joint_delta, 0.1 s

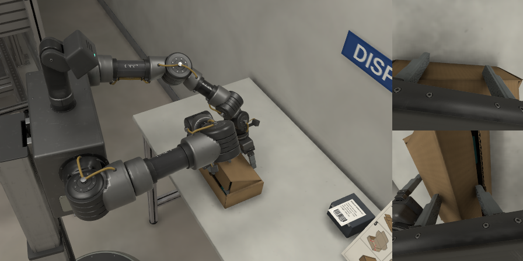R joints 95 -6 -123 92 -56 -24 90, 556 20 999, 46 7 -88, -87 -13 -47, 65. L joints 85 1 -126 50 -40 13 -23, 694 69 940, 23 -21 -95, 9 -97 24, 100. Torso joints 883. Base. Camera 88 -950 2260, 25 66 -71, 95 -32 4

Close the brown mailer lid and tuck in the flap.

R490504506475504545474508 L499498499497500502499500 B500500500
